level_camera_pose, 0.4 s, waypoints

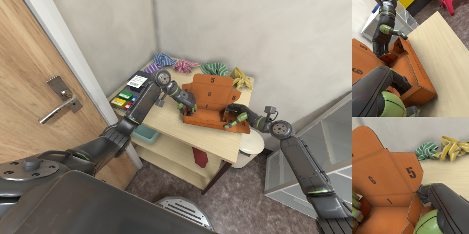R 231 493 405, -84 50 19, 22 0 98, 96, tips 16 -19 119, 21 110 122, 4 106 125, -12 109 120, -28 101 104. L 52 509 432, 6 99 10, -98 4 20, 4, tips 16 -35 123, 22 -54 123, 6 -54 122, -10 -42 61, -21 -40 57. Base. Camera 1334, 0 78 62, 100 0 0
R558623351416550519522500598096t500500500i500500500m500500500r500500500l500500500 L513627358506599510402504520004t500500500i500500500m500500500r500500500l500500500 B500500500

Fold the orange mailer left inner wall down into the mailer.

Rt498503500i499495501m499493501r500501500 L512627358508599511402506519001t503465481i499510495m499510495r499498497l501499497
